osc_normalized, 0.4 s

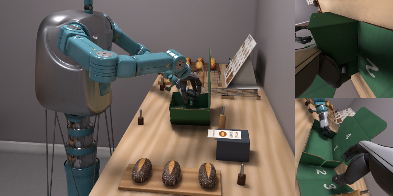R 528 -165 144, 12 16 -98, 47 86 20, 58, tips 16 11 124, 21 83 126, 4 83 125. L 556 135 43, 86 6 -51, -3 100 7, 0, tips 19 -36 106, 19 -50 107, 6 -46 63. Base. Camera 589 -1724 593, -15 95 -28, 99 15 0

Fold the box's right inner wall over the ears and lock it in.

[0.035, -0.495, 0.003, -0.062, 0.047, 0.418, -0.21, 0.000, 0.000, 0.000, 0.000, 0.000, 0.000, 0.000, 0.000, 0.000, 0.000, 0.000, 0.000, 0.000, 0.000, 0.000, 1.00, 0.000, 0.000, 0.000, 0.000, 0.000, 0.000, 0.000, 0.000, 0.000, 0.000, 0.000, 0.000]
